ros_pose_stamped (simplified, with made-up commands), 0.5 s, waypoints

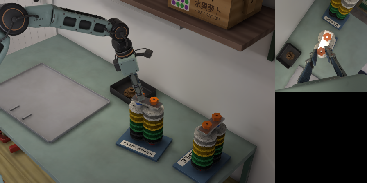R 675 -106 239, 22 -18 -96, -62 -79 1, 32. Base. Camera -164 -939 1116, 57 57 -59, 71 -70 0
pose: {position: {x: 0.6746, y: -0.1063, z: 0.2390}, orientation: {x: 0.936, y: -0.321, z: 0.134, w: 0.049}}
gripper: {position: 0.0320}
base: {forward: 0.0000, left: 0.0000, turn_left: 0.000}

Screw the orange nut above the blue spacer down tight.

pose: {position: {x: 0.6756, y: -0.1039, z: 0.2400}, orientation: {x: 0.853, y: -0.503, z: 0.123, w: 0.070}}
gripper: {position: 0.0471}
base: {forward: 0.0000, left: 0.0001, turn_left: 0.001}
